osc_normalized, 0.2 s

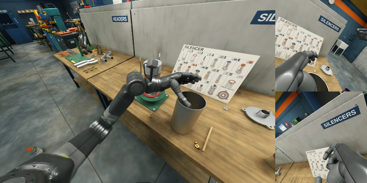R 591 -311 448, 32 88 -35, 94 -34 0, 29, tips 16 16 107, 16 77 108, 6 44 74, -10 40 66, -21 39 59. L 488 -46 257, -14 -92 -35, -97 20 -14, 96, tips 15 25 116, 22 -119 117, 4 -120 117, -13 -119 114, -29 -116 93. Base. Head 23 32. Camera 164 33 504, 68 33 -66, 38 -92 -7

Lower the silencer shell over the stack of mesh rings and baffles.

[0.000, 0.000, 0.000, 0.000, 0.000, 0.000, 0.40, 0.000, 0.000, 0.000, 0.000, 0.000, 0.000, 0.000, 0.000, 0.000, 0.000, 0.000, 0.000, 0.000, 0.000, 0.000, 0.002, 0.005, -0.069, 0.000, 0.000, 0.000, -1.00, 0.000, 0.000, 0.000, 0.000, 0.000, 0.000, 0.000, 0.000, 0.000, 0.000, 0.000, 0.000, 0.000, 0.000, 0.000, 0.000, 0.000, 0.000, 0.000, 0.000]
